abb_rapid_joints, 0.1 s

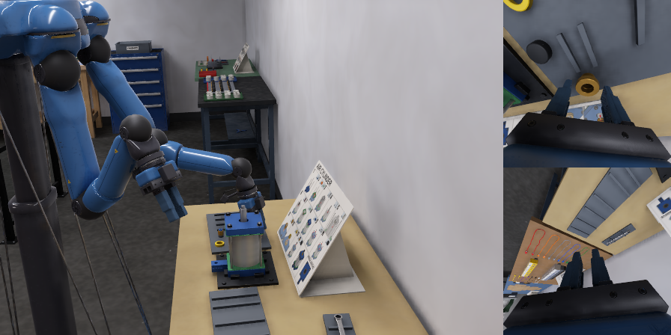R joints 40 4 140 0 -113 -1, 383 -470 332, 39 -33 -86, 64 77 -1, 19. L joints -19 26 57 3 -67 -10, 605 27 43, 23 -12 -96, 47 88 0, 52. Torso joints 845. Base. Camera 504 -1656 843, 5 95 -32, 100 -6 -3
T_ROB_R: MoveAbsJ [39.9,3.9,139.8,-0.1,-112.6,-0.5], vmax, fine, tool0;
T_ROB_R: g_MoveTo 18.9;
T_ROB_L: MoveAbsJ [-18.8,25.5,57.0,2.7,-67.4,-10.1], vmax, fine, tool0;
T_ROB_L: g_MoveTo 52.5;
Set_torso [844.6];
Set_base [0.0,0.0,0.0];

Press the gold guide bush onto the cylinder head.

T_ROB_L: MoveAbsJ [-18.8,25.4,57.1,2.7,-67.5,-10.1], vmax, fine, tool0;
T_ROB_L: g_MoveTo 22.5;
Set_base [-0.1,0.2,0.0];
